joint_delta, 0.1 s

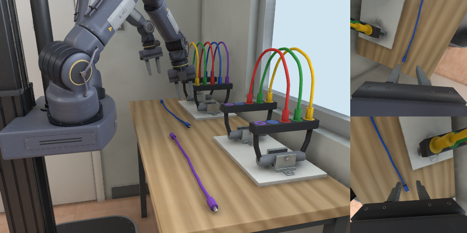R joints -41 57 -2 86 -28 44 -20, 472 107 118, 19 2 -98, 97 -19 18, 40. L joints 31 12 -2 106 -14 44 -101, 389 438 178, 16 -2 -99, -95 -26 -15, 40. Torso joints 503. Base. Camera 185 -989 376, 20 93 -30, 98 -22 -1

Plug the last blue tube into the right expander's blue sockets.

R490541498459488581462500 L433527471525357464613500 B500500500
